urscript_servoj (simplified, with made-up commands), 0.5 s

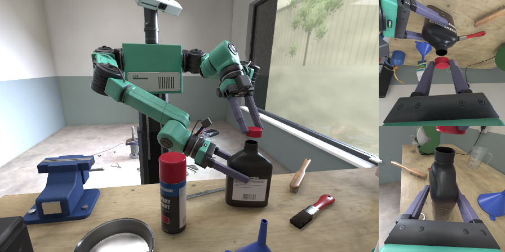R joints 77 -2 -112 60 118 4 152, 589 209 97, 43 82 -38, 88 -47 0, 64. L joints 69 52 -71 112 44 -84 70, 590 219 226, 59 14 -80, -23 97 0, 39. Torso joints 824. Camera 1037 -51 375, -93 22 -28, 22 97 1
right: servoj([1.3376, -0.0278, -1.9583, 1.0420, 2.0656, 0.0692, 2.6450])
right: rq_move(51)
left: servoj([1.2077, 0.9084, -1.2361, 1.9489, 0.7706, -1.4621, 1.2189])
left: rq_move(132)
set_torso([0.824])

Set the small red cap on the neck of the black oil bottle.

right: servoj([1.3381, -0.0250, -1.9605, 1.0479, 2.0675, 0.0720, 2.6436])
right: rq_move(70)
left: servoj([1.1834, 0.9254, -1.2436, 1.9721, 0.7313, -1.4391, 1.2417])
left: rq_move(255)
